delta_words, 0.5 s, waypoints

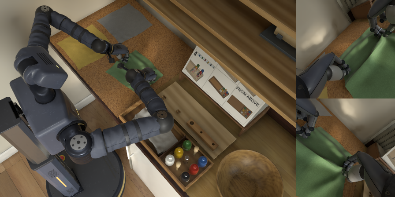R -8 1318 876, 5 100 5, 63 -7 77, 0, tips 17 44 122, 24 57 125, 5 54 124, -10 43 56, -22 42 51. L -137 1318 1015, 8 100 5, -86 9 -50, 0, tips 15 -49 123, 24 -52 126, 4 -48 124, -9 -40 63, -21 -39 57. Base. Camera 1332, 0 87 50, 100 0 0

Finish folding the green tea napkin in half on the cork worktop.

R ccw 3t501515493i498491496m500492496r500500500l501499501 L up 16 tipnear 1 ccw 2 tipleft 1 open 9t500514502i499493500m503489501r499500502l500500502 B500500500
